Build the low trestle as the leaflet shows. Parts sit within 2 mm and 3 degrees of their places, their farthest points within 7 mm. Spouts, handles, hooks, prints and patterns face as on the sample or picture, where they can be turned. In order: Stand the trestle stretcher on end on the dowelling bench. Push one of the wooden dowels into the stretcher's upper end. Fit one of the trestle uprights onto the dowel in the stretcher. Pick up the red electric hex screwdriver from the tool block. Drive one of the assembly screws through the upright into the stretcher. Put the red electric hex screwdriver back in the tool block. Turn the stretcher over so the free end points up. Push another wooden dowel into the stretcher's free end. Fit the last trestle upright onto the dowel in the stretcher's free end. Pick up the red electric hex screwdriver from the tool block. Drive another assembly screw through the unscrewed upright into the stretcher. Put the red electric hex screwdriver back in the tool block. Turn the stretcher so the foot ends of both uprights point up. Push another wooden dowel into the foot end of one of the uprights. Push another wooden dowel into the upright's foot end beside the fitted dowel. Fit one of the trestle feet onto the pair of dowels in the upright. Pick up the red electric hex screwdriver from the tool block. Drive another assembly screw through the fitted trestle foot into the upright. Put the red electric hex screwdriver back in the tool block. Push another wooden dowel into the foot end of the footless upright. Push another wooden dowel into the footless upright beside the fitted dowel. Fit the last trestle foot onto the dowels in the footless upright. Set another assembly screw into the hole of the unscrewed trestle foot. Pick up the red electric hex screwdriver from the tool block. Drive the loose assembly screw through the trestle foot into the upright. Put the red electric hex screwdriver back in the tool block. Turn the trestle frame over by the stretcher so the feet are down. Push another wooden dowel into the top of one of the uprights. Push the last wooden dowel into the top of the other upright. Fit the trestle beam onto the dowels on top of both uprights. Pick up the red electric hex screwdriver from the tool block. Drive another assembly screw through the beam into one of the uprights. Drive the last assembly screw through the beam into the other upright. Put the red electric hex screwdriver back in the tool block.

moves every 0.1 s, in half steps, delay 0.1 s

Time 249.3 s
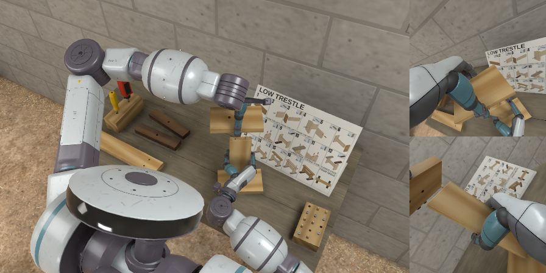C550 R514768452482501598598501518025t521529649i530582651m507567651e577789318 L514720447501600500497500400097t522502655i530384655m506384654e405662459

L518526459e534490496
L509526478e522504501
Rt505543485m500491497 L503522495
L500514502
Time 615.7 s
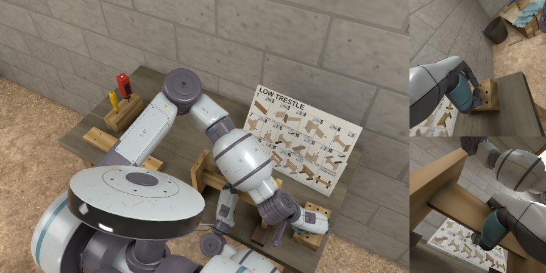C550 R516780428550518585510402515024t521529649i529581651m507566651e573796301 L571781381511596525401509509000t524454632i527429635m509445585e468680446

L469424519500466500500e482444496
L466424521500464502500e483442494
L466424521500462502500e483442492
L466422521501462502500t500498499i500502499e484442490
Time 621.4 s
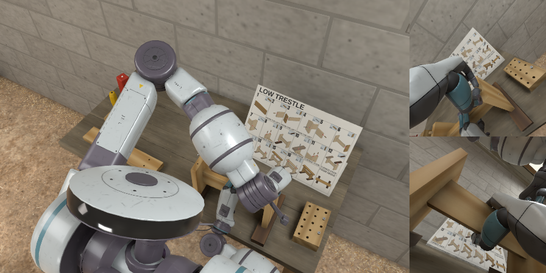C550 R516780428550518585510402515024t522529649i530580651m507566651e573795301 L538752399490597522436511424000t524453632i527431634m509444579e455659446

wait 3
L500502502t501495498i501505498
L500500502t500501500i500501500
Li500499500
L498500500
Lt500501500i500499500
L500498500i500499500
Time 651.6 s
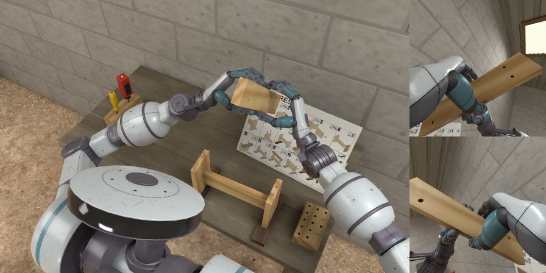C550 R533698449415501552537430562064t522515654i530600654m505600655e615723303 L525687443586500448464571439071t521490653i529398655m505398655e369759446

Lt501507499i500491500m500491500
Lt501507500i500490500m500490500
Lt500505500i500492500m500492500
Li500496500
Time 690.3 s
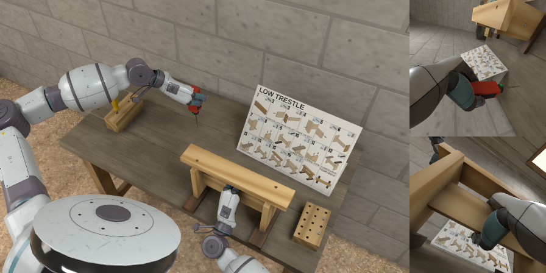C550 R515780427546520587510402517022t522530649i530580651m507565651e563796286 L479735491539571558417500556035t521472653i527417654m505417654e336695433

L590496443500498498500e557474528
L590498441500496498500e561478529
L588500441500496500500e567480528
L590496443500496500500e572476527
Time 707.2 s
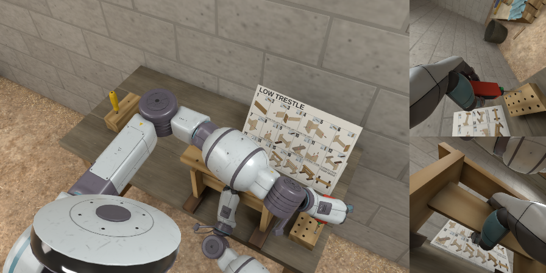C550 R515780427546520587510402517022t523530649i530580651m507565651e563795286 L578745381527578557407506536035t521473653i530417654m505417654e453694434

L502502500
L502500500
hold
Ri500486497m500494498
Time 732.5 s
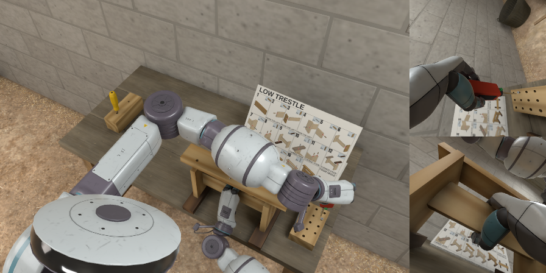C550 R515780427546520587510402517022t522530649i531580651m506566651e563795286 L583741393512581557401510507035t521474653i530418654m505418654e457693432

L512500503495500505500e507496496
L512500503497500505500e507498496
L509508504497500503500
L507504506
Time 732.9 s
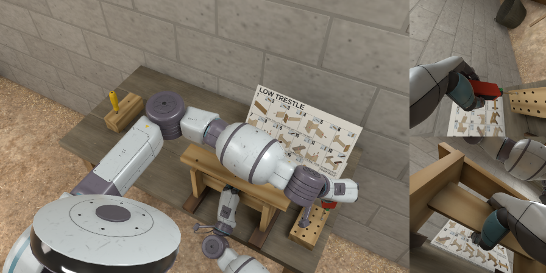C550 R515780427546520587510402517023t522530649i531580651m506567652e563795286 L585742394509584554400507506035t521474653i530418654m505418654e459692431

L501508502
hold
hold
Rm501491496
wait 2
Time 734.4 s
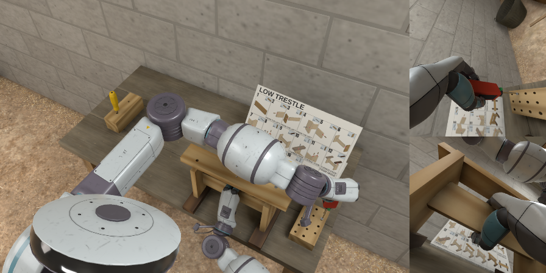C550 R515780427546520587510402517022t522530649i531580651m507566652e563795286 L586745395510584554400507507035t522474654i530418655m506418654e459695431

hold
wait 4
Lt502470492
L497498497
hold
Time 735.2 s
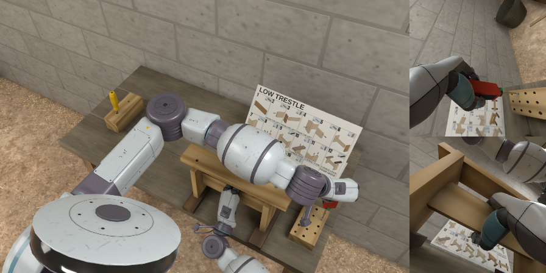C550 R515780427546520587510402517022t522530649i531580651m507566652e563795286 L586745395510584554400507507035t521474653i530418655m506418654e459695431

L498496500
hold
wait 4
L500500498
L500502498
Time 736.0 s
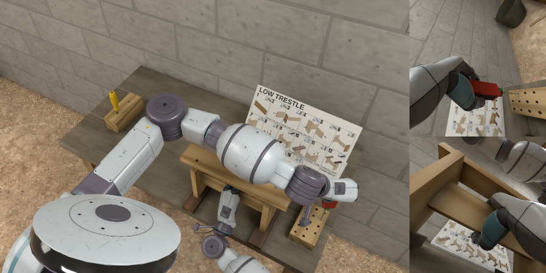C550 R515780427545520587510402517022t522530649i531580651m507566652e563795286 L586745395510584554400507507035t521474653i530418655m506418654e459695431

L499504498
L498504500
hold
hold
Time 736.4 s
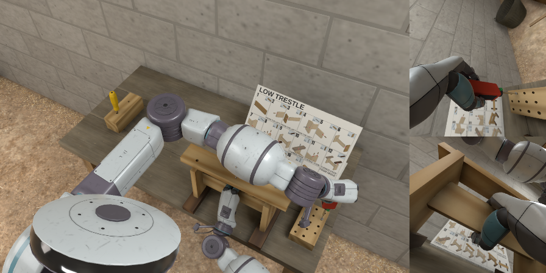C550 R515780427546520587510402517022t522530649i531580651m507566652e563795286 L585746395510584554400507507035t521474653i530418655m506418654e459695431

hold
hold
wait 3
L500500498
L500502498
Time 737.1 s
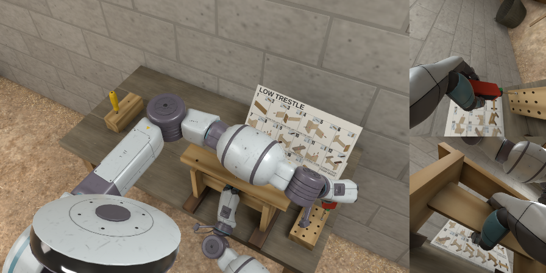C550 R515780427545520587510402517022t522530649i531580651m507566652e563795286 L585746395510584554400507507035t521474653i530418655m506418654e459695431

hold
hold
hold
hold
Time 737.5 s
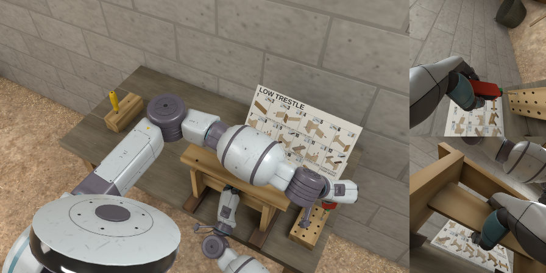C550 R515780427545520587510402517022t522530649i531580651m507566652e563795286 L586746394510584554400507507035t521474653i530418655m506418654e459695431

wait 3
L500494500
L500486500
L500478500
L500476500
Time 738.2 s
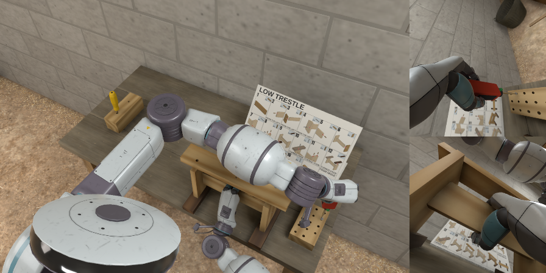C550 R515780427545520587510402517022t522530649i531580651m507566652e563795286 L586745395509584554400507507035t521474653i530418655m506418654e459694431

L500478500e498480500
L500480500
hold
hold
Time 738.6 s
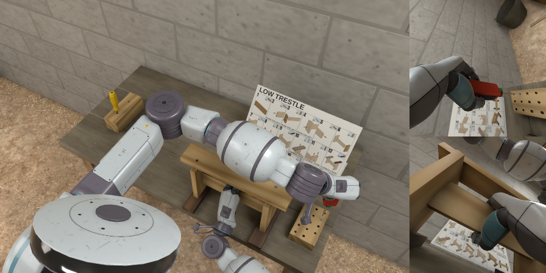C550 R515780427545520587510402517022t522530649i531580651m507566652e563795286 L586740395510584554400507507035t521474653i530418655m506418654e459692431

Lt504470492
hold
hold
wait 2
L500504498
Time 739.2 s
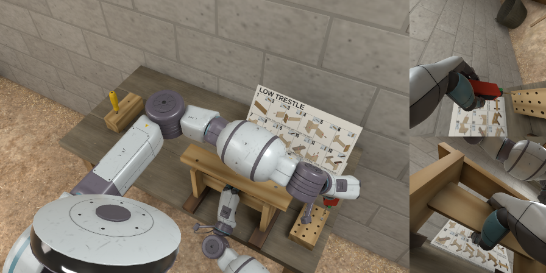C550 R515780427546520587510402517022t522530649i531580651m507566652e563795286 L586741395510584554400507507035t521474653i530418655m506418654e459692431

Rm500491496 L500512498
L502518499
L502518500
L500512500
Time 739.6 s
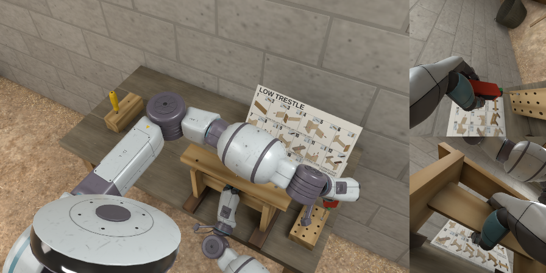C550 R515780427546520587510402517022t522530649i531580651m506565651e563795286 L586744394510584554400507507035t521474653i530418655m506418654e459694431

L498508500
hold
hold
L500498500
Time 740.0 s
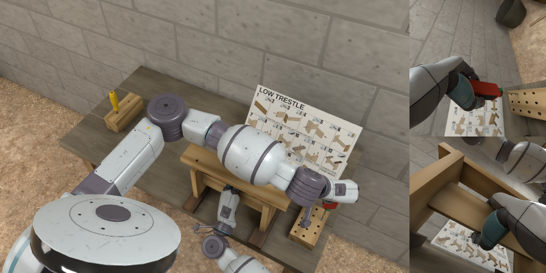C550 R515780427546520587510402517022t522530649i531580651m506565651e563795286 L586746395510584554400507507035t521474653i530418655m506418654e459695431

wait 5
L500502500m501507498
L500504500
L499504498
L499504498
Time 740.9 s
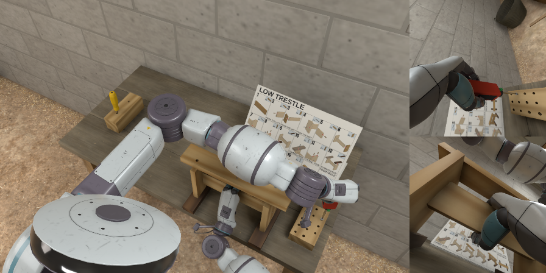C550 R515780427546520587510402517022t522530649i531580651m506565651e563795286 L586746395510584554400507507035t521473653i530418655m506418654e459695431

L500506500
hold
hold
hold
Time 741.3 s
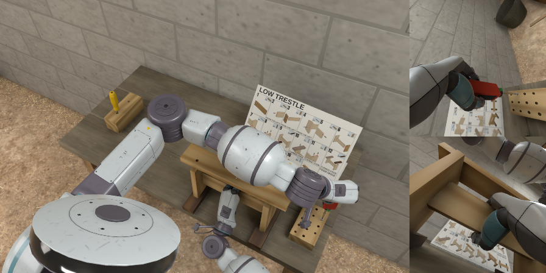C550 R515780427545520587510402517022t522530649i531580651m506565651e563795286 L586746394510583554401508507035t520473653i530418655m506418654e460696431

hold
hold
hold
Lt505469491
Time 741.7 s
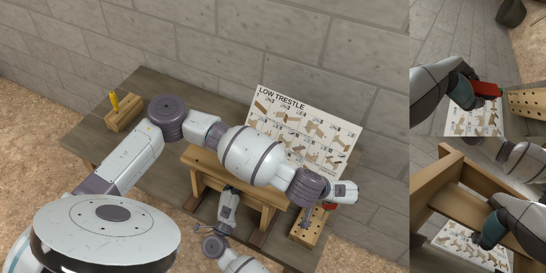C550 R515780427545520587510402517022t522530649i531580651m506565651e563795286 L586747394510583554400507507035t521473653i530418655m506418654e460696431

hold
hold
hold
Ri499485497m500493498
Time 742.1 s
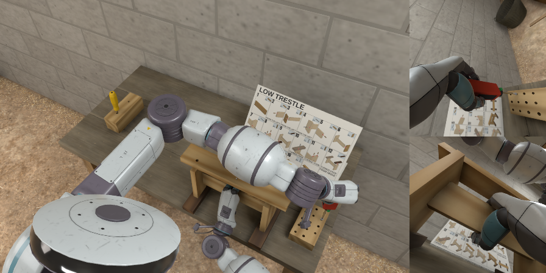C550 R515780427545520587510402517022t522530649i531580651m506565651e563795286 L586747394510583554400507506035t521473653i530417655m506417654e460696431

hold
hold
hold
hold
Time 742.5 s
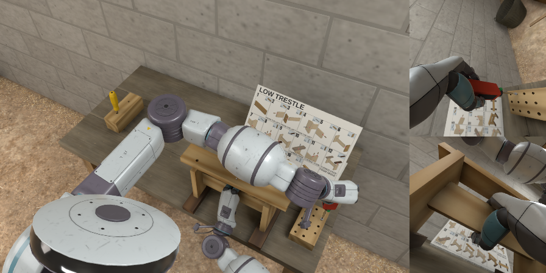C550 R515780427545520587510402517023t522530649i531581651m506566652e563795286 L586747394510583554400507506035t522473653i530417655m506417654e460696431

hold
hold
hold
hold
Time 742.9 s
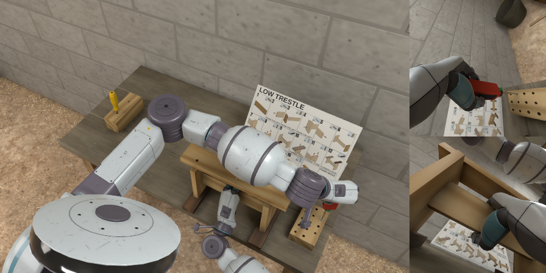C550 R515780427545520587510402517023t522530649i531581651m506566652e563795286 L586747394510583554400507506035t522473653i530417655m506417654e460696431

hold
hold
L500494500
L500486500
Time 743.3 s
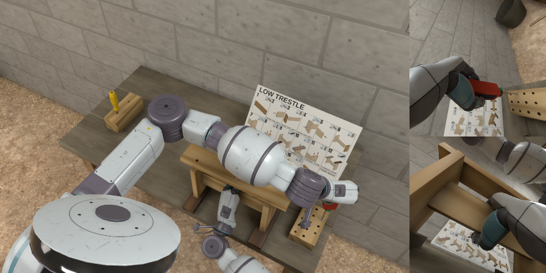C550 R515780427546520587510402517023t522530649i531581651m506566652e563795286 L586747394510584554400507507035t522473653i530417655m506417654e460696431

L500478500
Rt503540487i499484496m501491497 L498476500
L500478500t503471492i499519494m500509497
L500480500e498482500
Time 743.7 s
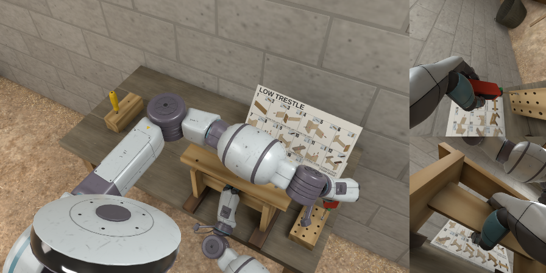C550 R515780427546520587510402517023t522530649i530580651m506566652e563795286 L586742395510584554400507507035t522473653i530417655m506417654e459694431

hold
L500494498
hold
hold
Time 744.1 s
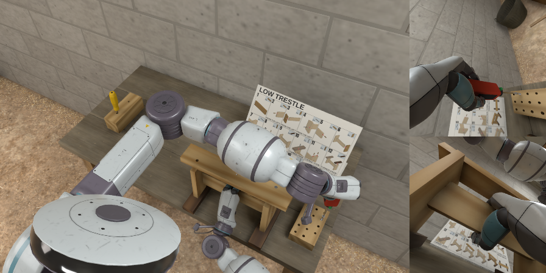C550 R515780427546520587510402517023t522530649i530580651m507566652e563795286 L586741395510584554400507507035t522473653i530417655m505417654e459692431

L498498500
hold
hold
hold
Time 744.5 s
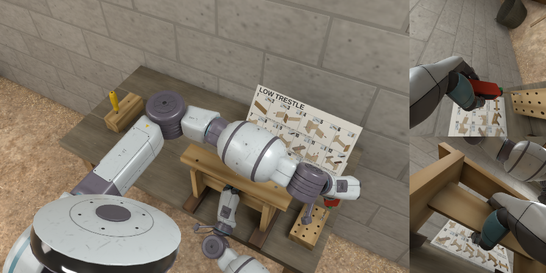C550 R515780427546520587510402517023t522530649i530580651m507566652e563795286 L586741395510584554400507507035t522473653i530417655m505417654e459692431

Ri500485497m500490496 L498490500
L498480500
L498474500
L500472500
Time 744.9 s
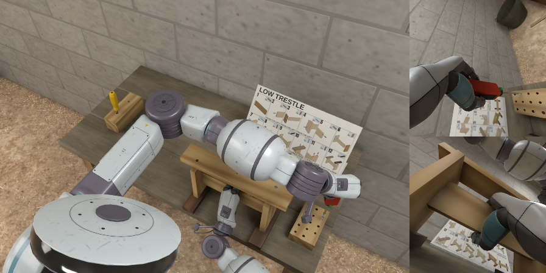C550 R515780427546520587510402517023t522530649i531581651m506566652e563795286 L586738395510584554400507507035t522473653i530417655m505417654e459691431

L500466500
L500462500
L500462500e499476498
L500466500e499478498
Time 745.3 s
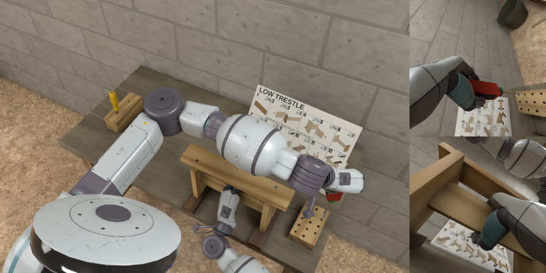C550 R515780427546520587510402517023t522530649i531581651m506566652e563795286 L586731395510584554400507507035t522473653i530417655m505417654e459687430

L499478498t502471492e499484498
Re500492500
hold
hold
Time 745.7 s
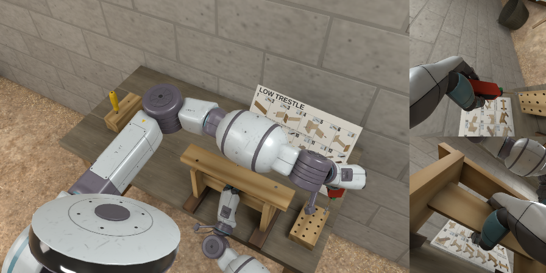C550 R515780427545520587510402517022t522530649i531580651m506566652e563795286 L586729395510584554400507507035t522473653i530417655m505417654e459686430

L502492500
hold
hold
L496478501
L490454508500504500500e484472506
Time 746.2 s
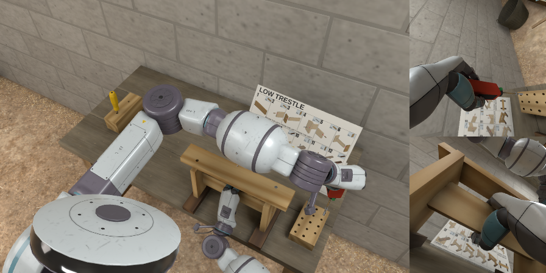C550 R515780427545520587510402517022t522530649i531580651m506566652e563795286 L586728395510584554400507507035t522473653i530417655m505417654e458685430

L470436524500510500500e457468518
L449430539500514500500e435472530
L438424551498516500500e415474537
L436424553498518501500e412474534
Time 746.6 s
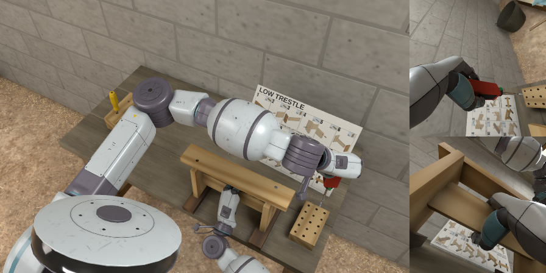C550 R515780427545520587510402517022t522530649i531580651m506566652e563795286 L579714401514583554401507514035t522473653i530417655m505417654e445678436

L436424553500518502500e410480532
L434424552500518500500e413482527
L430426551500518500500
L424430550498518501500
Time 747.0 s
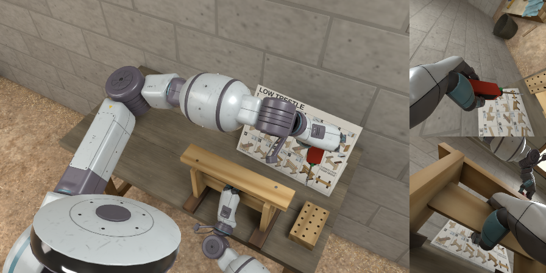C550 R515780427545520587510402517022t522530649i531580651m506566652e563794286 L563696413522583551405507530035t522473653i530417655m505417654e426675442

L417438546498518501500
L412446543500520502500e401502517
L403456536500520502500e400504513
L396464531500520502500t501471492e399512511
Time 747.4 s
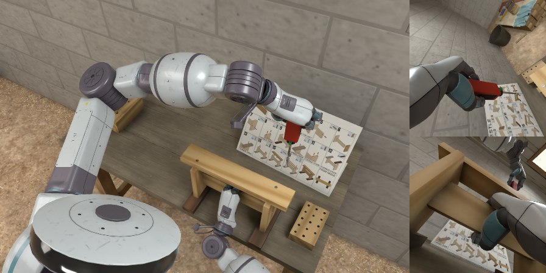C550 R515780427545520587510402517022t522530649i531580651m506566652e563795286 L547686421528584547409507542035t521473653i530417655m505417654e405675446

L394476524500520502500e397522508
L391486519498518501500e396528504
L390494515498518501500e395534500
L388496512500518502500e401534495
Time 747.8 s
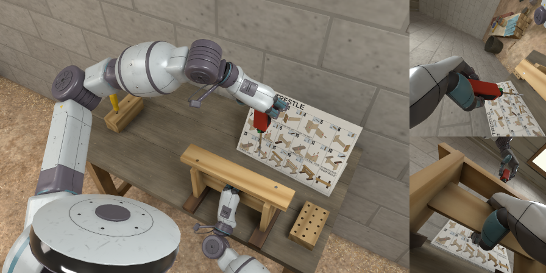C550 R515780427545520587510402517022t522530649i531580651m506566652e563795286 L524681426535584542417507555035t520472653i530417655m505417655e383681447

L389498510500518502500e402532489
L389498510500518502500e399532484
L387502510497518503500e402532479
L389500510497518503500e408526474
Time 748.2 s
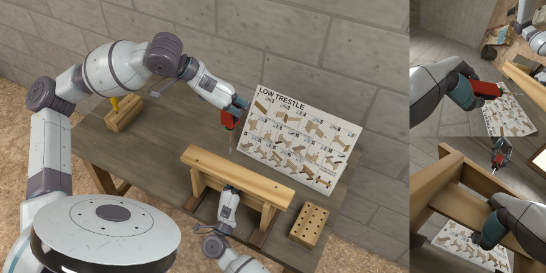C550 R515780427545520587510402517022t522530649i531580651m506566652e563794286 L500681428541583538425507566035t520472653i530417655m505417655e361689443

L393502509500518502500e410528470
L404506508500516502500e419522468
L439520506497510503500
L477530503
